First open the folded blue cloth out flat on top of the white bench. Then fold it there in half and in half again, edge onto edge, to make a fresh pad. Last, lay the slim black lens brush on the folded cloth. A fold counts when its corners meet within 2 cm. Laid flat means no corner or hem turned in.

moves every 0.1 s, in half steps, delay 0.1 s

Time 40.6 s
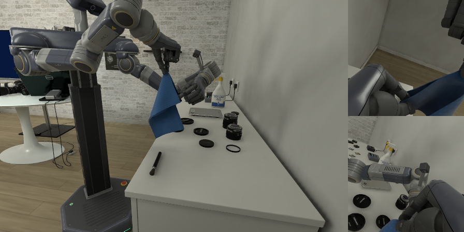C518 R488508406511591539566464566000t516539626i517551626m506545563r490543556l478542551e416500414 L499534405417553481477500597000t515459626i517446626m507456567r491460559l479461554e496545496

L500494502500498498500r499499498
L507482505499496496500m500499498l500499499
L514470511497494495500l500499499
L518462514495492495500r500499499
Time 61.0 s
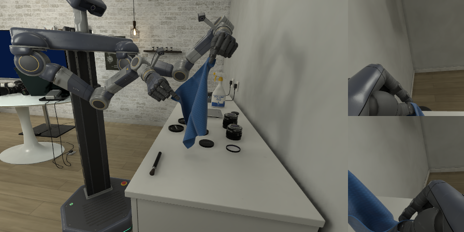C518 R498531403576562482485491402000t513540625i517551625m507545562r490543556l478542551e402550465 L527500397460584464479530593000t515459626i517446626m507455563r490458556l478458551e505513488

R487452463493504525500 L528514458500508465500
R491460464496504524500 L529520455500506465500
R495466462496506524500 L529528455498506465500
R497472461494506523500 L529534455499506463500
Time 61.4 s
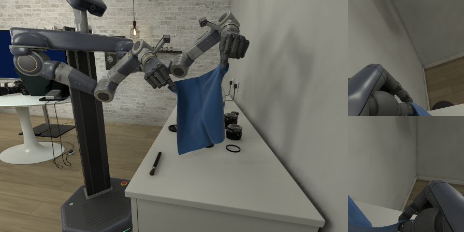C518 R495522394562575477483483403000t513540625i517551625m507545562r490543556l478542551e411539461 L535504387481592466493533594000t515459626i517446626m507455563r490458556l478458551e503507479

R499476461494504521500 L531538455499506463500
R499478461494504521500 L528540456498506465500
R498482465494504519500 L521534463497504471500
R499486475497502514500 L515526472498504477500
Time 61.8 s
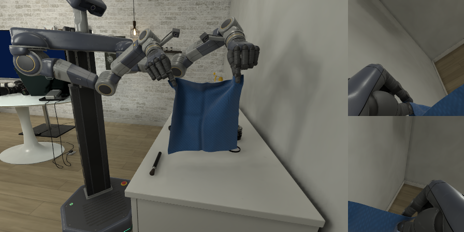C518 R495517385547583471484476404000t513540625i517551625m507545562r490543556l478542551e416529454 L543513377504594466507534594000t515459626i517446626m507455563r490458556l478458551e500506472

R498490487499502508500e505484487 L509512485499502486500e496494491
Re501492496 L501502496
hold
hold
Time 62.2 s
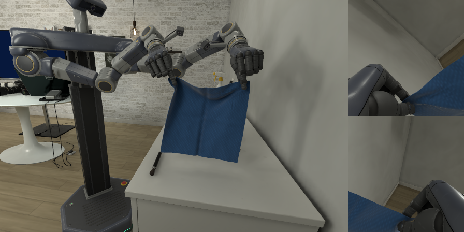C518 R495516382542585470484474405000t513540625i517551625m507545562r490543556l478542551e418525451 L546516373512593465511534593000t515459626i517446626m507455563r490458556l478458551e500506470

hold
hold
R496500499 L494498501
R496500499 L494496501
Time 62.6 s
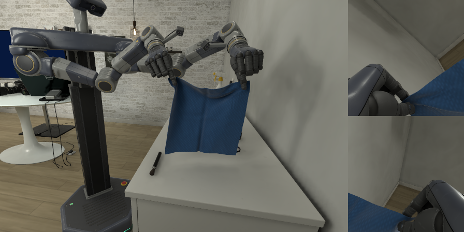C518 R495516382542585470484474405000t513540625i517551625m507545562r490543556l478542551e418525451 L546516373512593465511534593000t515459626i517446626m507455563r490458556l478458551e500506470

hold
hold
hold
hold
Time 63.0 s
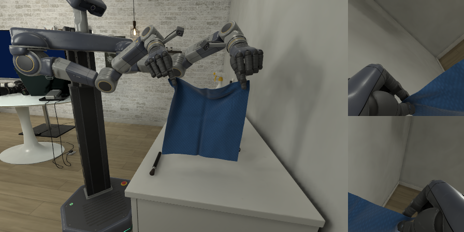C518 R495516382542585470484474405000t513540625i517551625m507545562r490543556l478542551e418525451 L545516373512593465511534593000t515459626i517446626m507455563r490458556l478458551e500506470

hold
hold
hold
hold
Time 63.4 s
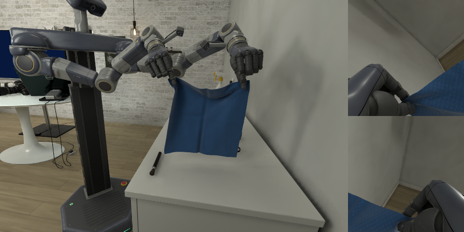C518 R495516382542585470484474405000t513540625i517551625m507545562r490543556l478542551e418525451 L545516373512593465511534593000t515459626i517446626m507455563r490458556l478458551e500506470

hold
hold
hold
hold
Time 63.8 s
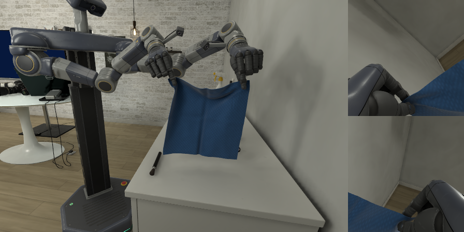C518 R495516382542585470484474405000t513540625i517551625m507545562r490543556l478542551e418525451 L545516373512593465511534593000t515459626i517446626m507455563r490458556l478458551e500506470

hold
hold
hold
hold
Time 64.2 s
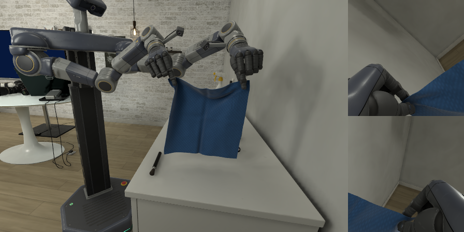C518 R495516382542585470484474405000t513540625i517551625m507545562r490543556l478542551e418525451 L545516373512593465511534593000t515459626i517446626m507455563r490458556l478458551e500506470

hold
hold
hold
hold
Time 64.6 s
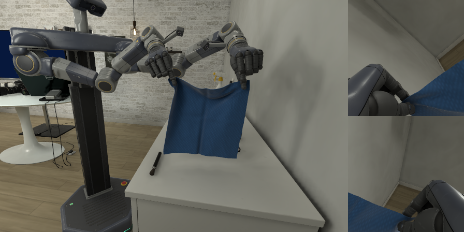C518 R495516382542585470484474405000t513540625i517551625m507545562r490543556l478542551e418525451 L545516373512593465511534593000t515459626i517446626m507455563r490458556l478458551e500506470

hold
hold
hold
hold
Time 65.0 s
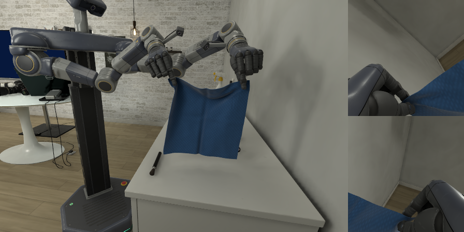C518 R495516382542585470484474405000t513540625i517551625m507545562r490543556l478542551e418525451 L545516373512593465511534593000t515459626i517446626m507455563r490458556l478458551e500506470

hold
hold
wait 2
R492502478498500502500 L492502480497496495500
R488506455493500503500 L488506455492492490500
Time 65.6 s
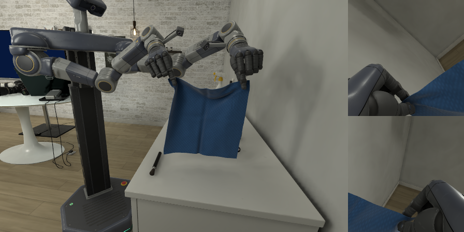C518 R495516382542585470484474405000t513540625i517551625m507545562r490543556l478542551e418525451 L545516373512593465511534593000t515459626i517446626m507455563r490458556l478458551e500506470

R487510430491500502500 L482510432488486488500
R485512416489500502500 L483512417486482485500
R484512410489500504500 L480514409485482483500
R484512414489502504500 L482516413483482481500
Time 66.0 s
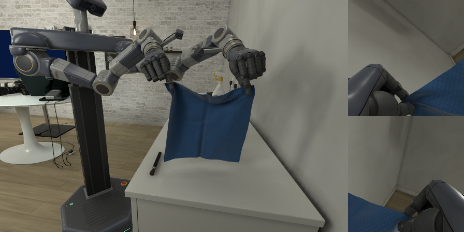C518 R493518368540584464484468407000t513540625i517551625m507545562r490543556l478542551e418527444 L543518359523588459505541591000t514459626i516446626m507455563r490458556l478458551e497510465

R487522430489502504500 L485524430487484483500
R490536457493502505500e494516479 L490534455492490488500
R498552502499502504500e491524504 L500550502501498496500
R504566542504502503500e490530521 L506564542509506504500
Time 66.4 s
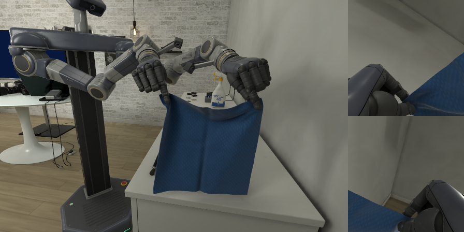C518 R490524352536583458485461409000t513540625i517551625m507545562r490543556l478542551e417530436 L541524343537581455500548587000t514459626i516446626m507455563r490458556l478458551e491514457

R509570563506502503500 L511570563513510507500
R508570565507502503500 L508570567515512509500
R507570562 L507570562513512508500
R505568558504500501500 L507566558508510510500
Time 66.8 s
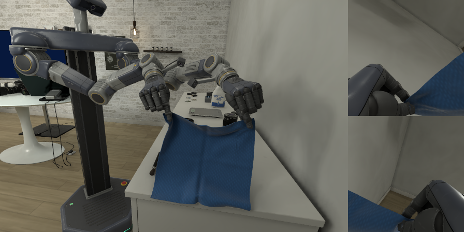C518 R493539363534586461484464408000t513540625i517551625m507545562r490543556l478542551e414537442 L544539354531586460504540591000t514459626i516446626m507455563r490458556l478458551e495523465

R507564558 L507562558506508509500e509532536
R507560560502500502500 L507560560504508509500e507532538
R507560560 L509560561502508509500e502534533
R507560558 L509558559502508509500
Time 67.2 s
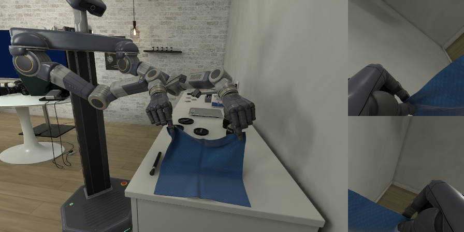C518 R495554376533587462485466407000t513540625i517551625m507545562r490543556l478542551e411544448 L546554367523590463508536593000t514459626i516446626m507455563r490458556l478458551e497531474

R507562558 L507560558504508509500
R506560556502502502500 L507560558504508509500
R505552550 L507552550503506507500
R504544543 L506544544503506505500
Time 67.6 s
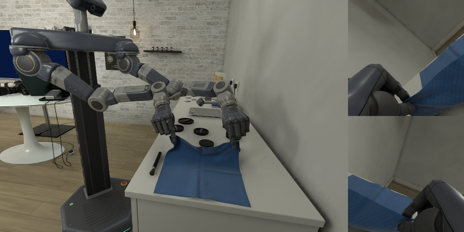C518 R497568389532587462484466407000t513540625i517551625m507545562r490543556l478542551e408548451 L548568380514592464511535593000t514459626i516446626m507455563r490458556l478458551e496539481

R503540537 L501538537502506502500
R502534531 L502534533500504502500
R501530529 L501530529500504500500
R500526524 L501526525
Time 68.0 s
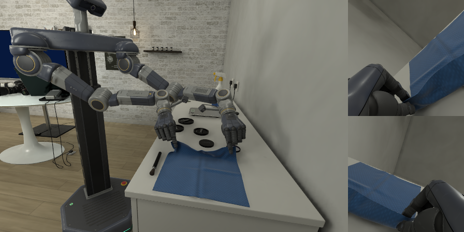C518 R498578398531587462484466407000t513540625i517551625m507545562r490543556l478542551e408548452 L550578389510593464514535593000t514459626i516446626m507455563r490458556l478458551e495543484

R499514514 L499514514502502500500
R497502504
R496498499 L496496499500500500500
hold
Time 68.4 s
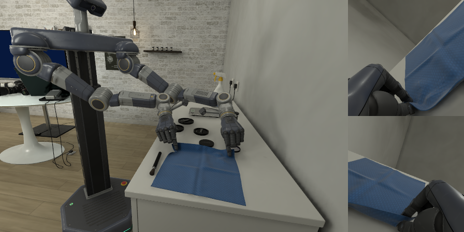C518 R499582401531587462484466407000t513540625i517551625m507545562r490543556l478542551e408548453 L550582392509593464516534593000t514459626i516446626m507455563r490458556l478458551e495544485

hold
hold
L497498504
hold
L498498502
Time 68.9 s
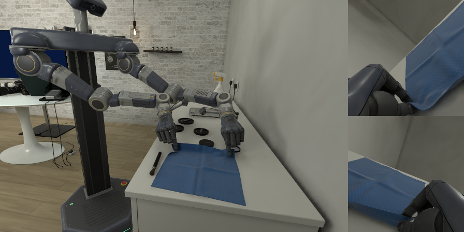C518 R499582401531587463484466407000t513540625i517551625m507545562r490543556l478542551e408548453 L550582392510593464515534593000t514459626i516446626m507455563r490458556l478458551e495544485

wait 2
Rt504524490i504478490 Li505526488r500499500
Rt504517493i503485493m500499503r500499502l500499501 Lt502481493i503519492m500501502r500500502l500501501
Rt502503497i500499498m500498507r500499503l501498505 Lt502497497i501505497m500501506r500501504l501501503
Rt502494499i499510500m500500508r500498508 Lt501507499i499494499m500503509r500501506l501502507
Rt503492500i499511500m500500509r500499505l501498507 Lt500510499i497493499m500501508r500501504l500502505
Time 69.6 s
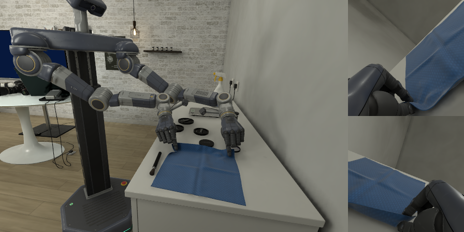C518 R499582401531587463484466407000t513539625i517551625m507544565r490542558l478541553e408548453 L550582392509593464516534593000t515459625i518445626m507456565r490458558l478459552e495544485

Rt503492500i499511500m500500505l500499504 Lt500510499i498491499m500500506l500501502
Rt500496500i499505500m500499503r500500502 Lt500505500i499496500m500500502r500500502l500500502
Rt500498500i500501500r500500502l500500501 Lt500501500m500499501r500500502
Rt500501500i500501500r500499503
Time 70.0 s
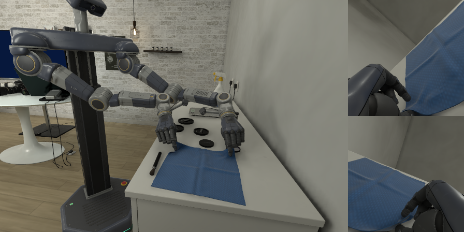C518 R499582401531587463484466407006t516532624i516563625m507544574r490541563l478539559e408548453 L550582392509593464516534593006t515469624i515438625m507457574r490459562l478461557e495544485

Rt500507499i501495499m500500499r500499501l501500500 Lr500500502l500500501
Rt501510498i501493498m500500497r500500497l501500497 Li500501500
Rt500507498i500494498r500500497 Lr500501501l501500501
Ri500497499m500500497r500500497 Lr500501501
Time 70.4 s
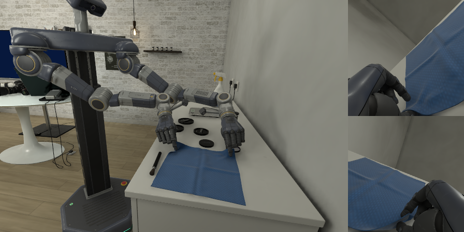C518 R499582401531587463484466407000t516539623i517557624m507543572r490541564l479539558e408548453 L550582392509593464516534593006t515468624i515438625m507456574r490459565l478461559e495544485

Rm500500497r500500497l501501497
Rt500499501i500501501m500500497
Rm500500497r500500497
R499498508m500500497r500501498l500501499 L498496510
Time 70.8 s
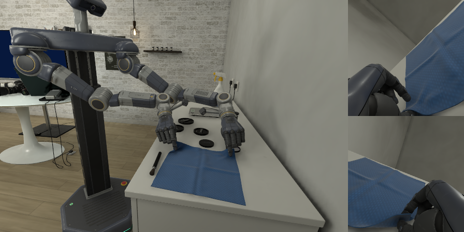C518 R499582401531587463484466407000t516540622i516557624m507543569r490540560l479540554e408548453 L550582392509593464516534593006t515468624i515439625m507456574r490460566l479460559e495544485

R500496522m500501498 L500494522
R502492531r499501500 L502492531
R502488533m500500501l500500501 L502490533
R501478527t499499501i499501501r500500501 L501478527e506494523
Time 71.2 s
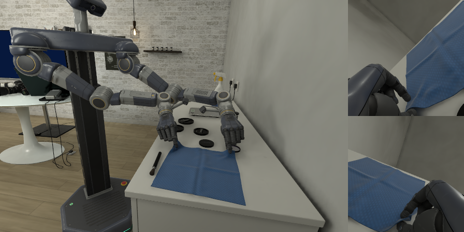C518 R500581406531587463484466407000t516539623i516557624m507544566r490541559l479541554e408546454 L551581397510593464515534593006t515468624i515439625m507456574r490460566l479460559e495545488

R499462518t499498501i499502501m500499502r500500502l500499502e505484517 L499460518
R496450501505498497500m500500503r500500502 L495448503503498494500
R493446482509498494500t500494501i500503501m499500506r500499505l500499504 L491448484509496485500
R491454472511500494500r500499505l500499504 L489454472512496482500
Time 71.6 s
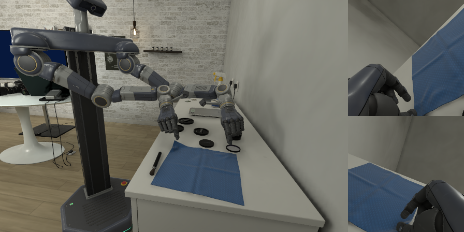C518 R500572408533588465484468406000t515537624i516559625m507543569r490541561l478540556e409545458 L552572400513593466515532593006t515468624i515439625m507456574r490460566l479460559e497544493

R491466472511500494500i500502500m500499503r500499503 L489464472509496483500
R493480480509498496500m500500502r500500502 L493478482506498489500
R495492493 L495490493
hold
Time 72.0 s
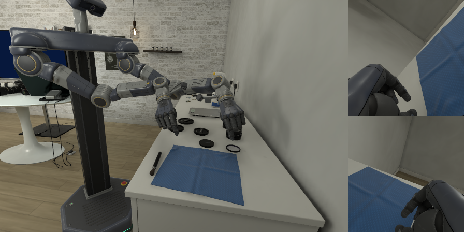C518 R499566403536589472484476404004t515532625i516561625m506543574r490540566l478539559e408545458 L551566395523593472516524596006t515468624i515439625m507456574r490460566l479460559e498540492

R498498502
Lt500501500i500498500
R496502491502502500500t500491500i499509500 L494502489502500498500t500510500i500490500
R492510476508504501500t500490500i499510500 L487510473507500495500
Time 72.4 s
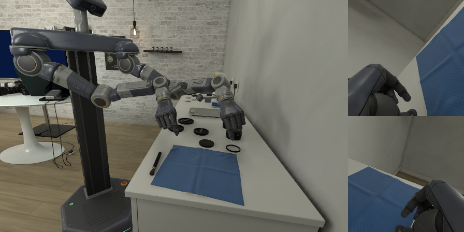C518 R499566403536589472484476404005t515532625i516562625m506543574r490540566l478539559e408545458 L551566395523593472516524596007t515469624i515438625m507456574r490460566l479460559e498540492

R491518460514508503500 L478518453510502490500
R490524445518510503500 L472526434513502486500
R487526437520510504500 L469530425515502486500
R485528436522510504500 L470530423515502486500
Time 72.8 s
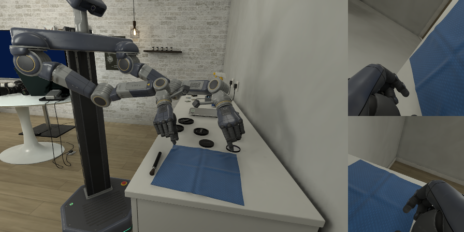C518 R498571394532592480479486403019t515523625i515571625m506544574r490540566l478539559e411543453 L546572383530593480519514597020t515478624i515429625m507456574r490460566l479460559e498538484

R488526445520510504500 L472526432513502486500e485472430
R490524455518508503500 L476524445512502488500
R492522468512506502500 L482522464508502491500
R491522482506504501500 L488522479503502494500
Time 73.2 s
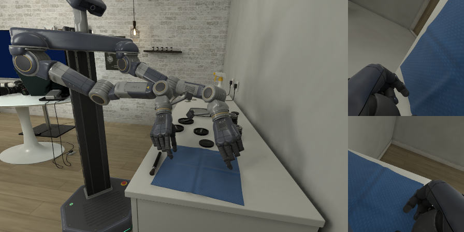C518 R496578382529595491472500404020t515523625i515571625m506544574r490540566l478539559e414537443 L542578369538592489522503598020t515478624i515429625m507456574r490460566l479460559e494532469

R493522493 L493522493
R496524497 L494522499
R498516500 L496516501
R496506501
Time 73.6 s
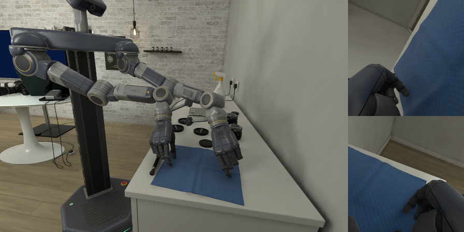C518 R496583380528596492471501404020t515522625i515571625m506544574r490540566l478539559e415537440 L541583367539591489522502597021t515478624i515429625m507456574r490460566l479460559e492533465

R496504501
hold
Rt500502499 L498502502t501499500
R496504501498500502500t500507500i500496500 Lt501495500i499504500
R496502501496500501500t500506500
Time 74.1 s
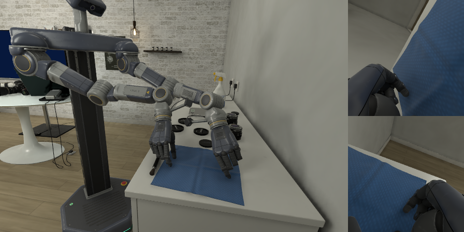C518 R496583381529596492471501404020t515522625i515571625m506544574r490540566l478539559e415537439 L541583367539591490522502597021t514478624i515429625m507456574r490460566l479460559e491533464

R498502502496502501500i500496500 Li500504500
Rt499506500i500496500 Lt501495500i500505500
Ri500496500 Li500505500
Rt500506499i500496500 Lt501495500i500505500
